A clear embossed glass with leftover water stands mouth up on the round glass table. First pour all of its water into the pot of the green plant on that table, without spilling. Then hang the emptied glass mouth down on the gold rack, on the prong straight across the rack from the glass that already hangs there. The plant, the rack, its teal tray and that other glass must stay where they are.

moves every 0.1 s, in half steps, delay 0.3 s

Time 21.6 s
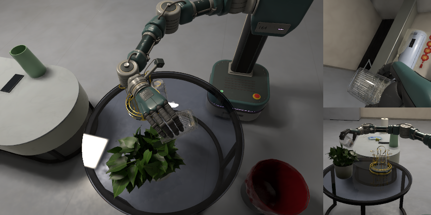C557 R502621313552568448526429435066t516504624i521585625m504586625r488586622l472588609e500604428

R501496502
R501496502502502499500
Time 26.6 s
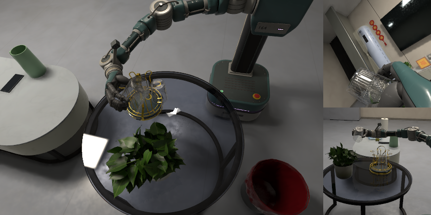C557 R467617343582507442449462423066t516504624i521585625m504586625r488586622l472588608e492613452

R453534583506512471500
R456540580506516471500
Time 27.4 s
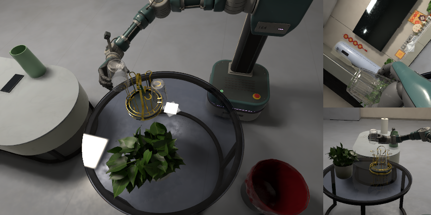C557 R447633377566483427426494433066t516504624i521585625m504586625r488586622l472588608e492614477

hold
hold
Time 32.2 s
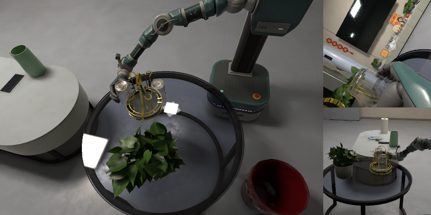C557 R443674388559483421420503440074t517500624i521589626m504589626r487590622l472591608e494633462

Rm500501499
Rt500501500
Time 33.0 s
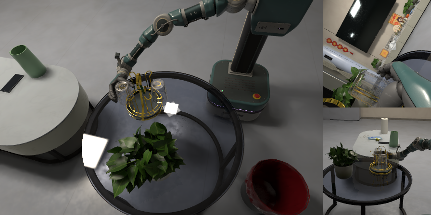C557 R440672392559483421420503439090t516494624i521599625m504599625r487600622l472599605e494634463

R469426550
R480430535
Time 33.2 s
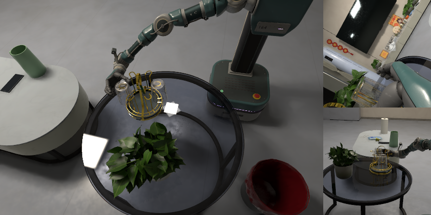C557 R435668398559483421420503440090t516494624i521599625m504599625r487600622l472599605e495635464

R490444522
R499472508
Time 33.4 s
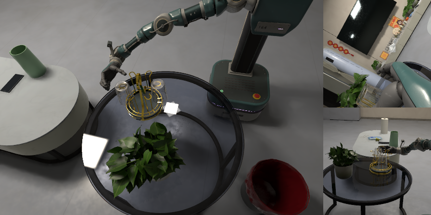C557 R430660404559483421420503440090t516494624i521599625m504599625r487600622l472599605e494633465

R504492502
hold
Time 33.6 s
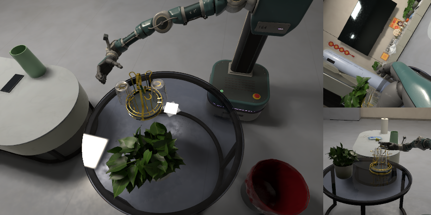C557 R428653407559483421420503440090t516494624i521599625m504599625r487600622l472599605e493629468

hold
hold
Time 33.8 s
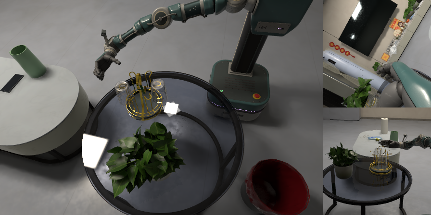C557 R427652408559483421420503440090t516494624i521599625m504599625r487600622l472599605e493629468

hold
R508496501
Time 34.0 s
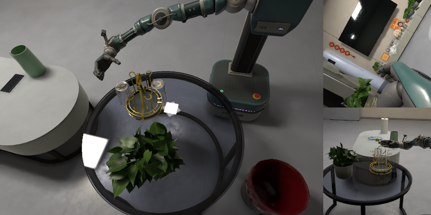C557 R427652408559483421420503440090t516494624i521599625m504599625r487600622l472599605e493629468

hold
hold
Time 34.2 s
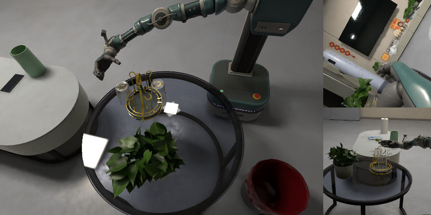C557 R427652408559483421420503440090t516494624i521599625m504599625r487600622l472599605e493629468

hold
hold
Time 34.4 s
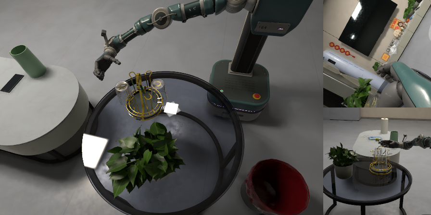C557 R427652408559483421420503440090t516494624i521599625m504599625r487600622l472599605e493628469

hold
hold
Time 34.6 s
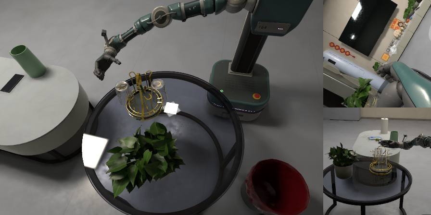C557 R427652408559483421420503440090t516494624i521599625m504599625r487600622l472599605e493628469

hold
hold
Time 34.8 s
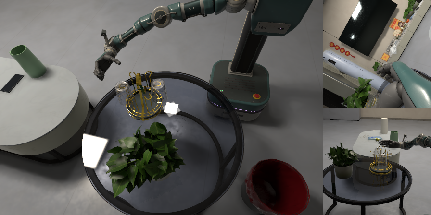C557 R427652408559483421420503440090t516494624i521599625m504599625r487600622l472599605e493628469

hold
hold
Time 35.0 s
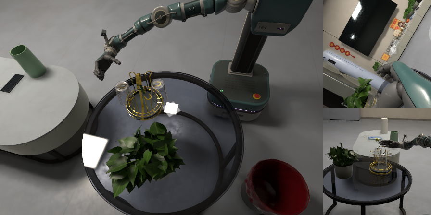C557 R427652408559483421420503440090t516494624i521599625m504599625r487600622l472599605e493628469

hold
hold
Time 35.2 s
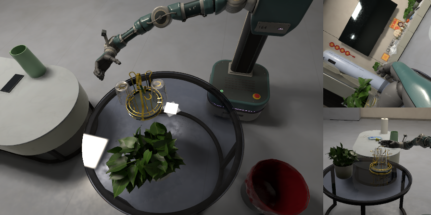C557 R427652408559483421420503440090t516494624i521599625m504599625r487600622l472599605e493628469

hold
hold
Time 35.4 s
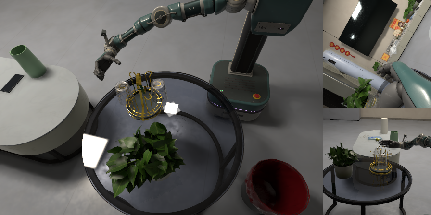C557 R427652408559483421420503440090t516494624i521599625m504599625r487600622l472599605e493628469

hold
hold
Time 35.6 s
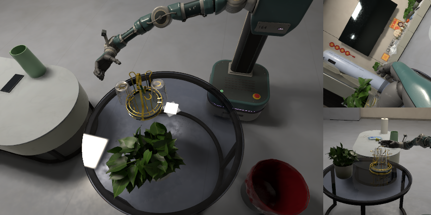C557 R427652408559483421420503440090t516494624i521599625m504599625r487600622l472599605e493628469

hold
hold
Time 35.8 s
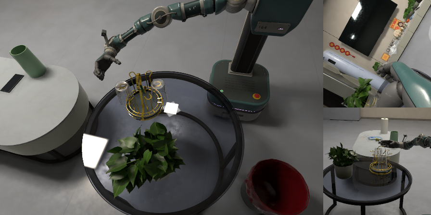C557 R427652408559483421420503440090t516494624i521599625m504599625r487600622l472599605e493628469

done
